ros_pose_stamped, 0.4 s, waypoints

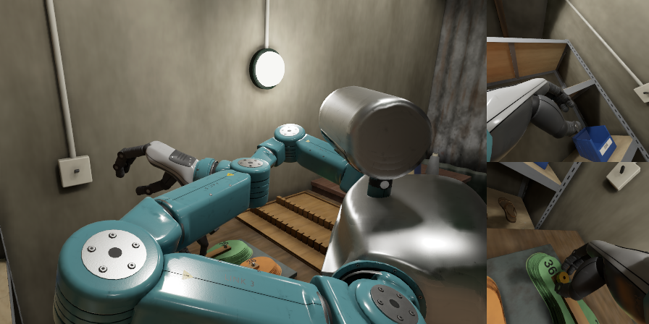R 536 -124 73, 0 0 -100, 100 -4 0, 28, tips 16 25 124, 24 68 125, 6 68 125. L 506 125 392, 83 5 -55, -53 -25 -81, 31, tips 15 -24 124, 24 -70 125, 6 -70 125. Base. Camera 101 594 614, 35 -89 -30, -93 -37 0
right_pose: {position: {x: 0.5364, y: -0.1235, z: 0.0732}, orientation: {x: 0.723, y: 0.691, z: -0.002, w: 0.001}}
right_gripper: {position: 0.0283}
right_thumb: {thumb_x: 0.0157, thumb_y: 0.0251, thumb_z: 0.1241}
right_index: {index_x: 0.0240, index_y: 0.0683, index_z: 0.1254}
right_middle: {middle_x: 0.0059, middle_y: 0.0684, middle_z: 0.1254}
left_pose: {position: {x: 0.5057, y: 0.1246, z: 0.3922}, orientation: {x: -0.704, y: 0.529, z: -0.362, w: 0.305}}
left_gripper: {position: 0.0313}
left_thumb: {thumb_x: 0.0153, thumb_y: -0.0238, thumb_z: 0.1245}
left_index: {index_x: 0.0238, index_y: -0.0700, index_z: 0.1254}
left_middle: {middle_x: 0.0064, middle_y: -0.0702, middle_z: 0.1250}
base: {forward: 0.0000, left: 0.0000, turn_left: 0.000}

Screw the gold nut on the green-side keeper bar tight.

right_pose: {position: {x: 0.5361, y: -0.1248, z: 0.0727}, orientation: {x: 0.436, y: 0.900, z: -0.002, w: -0.001}}
right_gripper: {position: 0.0286}
right_thumb: {thumb_x: 0.0161, thumb_y: 0.0243, thumb_z: 0.1241}
right_middle: {middle_x: 0.0059, middle_y: 0.0688, middle_z: 0.1254}
left_pose: {position: {x: 0.5066, y: 0.1253, z: 0.3921}, orientation: {x: -0.705, y: 0.529, z: -0.362, w: 0.305}}
left_gripper: {position: 0.0310}
left_thumb: {thumb_x: 0.0155, thumb_y: -0.0234, thumb_z: 0.1246}
left_index: {index_x: 0.0240, index_y: -0.0697, index_z: 0.1256}
left_middle: {middle_x: 0.0064, middle_y: -0.0701, middle_z: 0.1254}
base: {forward: -0.0001, left: 0.0000, turn_left: 0.000}
